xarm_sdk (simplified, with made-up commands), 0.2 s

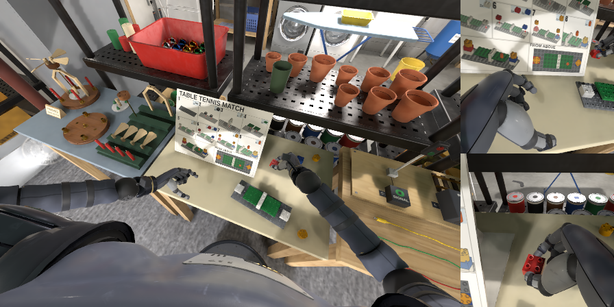R 535 -98 823, 23 55 -80, 93 -38 1, 14, tips 16 26 124, 15 66 125, 7 44 66, -10 40 59, -21 40 53. L 347 226 836, -2 -75 -66, -100 3 0, 52, tips 15 -1 124, 15 -93 125, 6 -44 74, -10 -40 66, -22 -39 59. Camera 120 15 1455, 55 12 -83, 22 -98 0
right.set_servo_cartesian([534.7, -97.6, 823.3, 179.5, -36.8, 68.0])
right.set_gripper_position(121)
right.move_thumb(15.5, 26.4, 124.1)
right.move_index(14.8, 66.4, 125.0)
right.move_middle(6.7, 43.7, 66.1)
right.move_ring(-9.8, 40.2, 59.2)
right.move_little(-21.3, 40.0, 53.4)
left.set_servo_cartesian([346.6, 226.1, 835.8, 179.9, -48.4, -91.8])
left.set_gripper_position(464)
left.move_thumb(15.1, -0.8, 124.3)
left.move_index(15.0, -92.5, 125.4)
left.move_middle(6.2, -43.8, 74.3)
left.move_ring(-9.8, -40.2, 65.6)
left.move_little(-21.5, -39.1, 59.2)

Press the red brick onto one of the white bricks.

right.set_servo_cartesian([486.2, -81.7, 828.2, 179.7, -36.9, 68.3])
right.set_gripper_position(0)
right.move_thumb(18.5, 59.3, 111.1)
right.move_index(20.7, 34.9, 111.9)
right.move_middle(6.7, 43.7, 63.1)
right.move_ring(-9.9, 41.1, 57.8)
right.move_little(-21.3, 41.0, 51.4)
left.set_servo_cartesian([346.6, 226.3, 835.7, 180.0, -48.4, -91.8])
left.move_thumb(15.8, -0.6, 124.3)
left.move_index(15.3, -92.5, 125.4)
left.move_middle(6.2, -43.9, 73.8)
left.move_ring(-9.9, -40.2, 65.8)
left.move_little(-21.3, -39.2, 59.2)
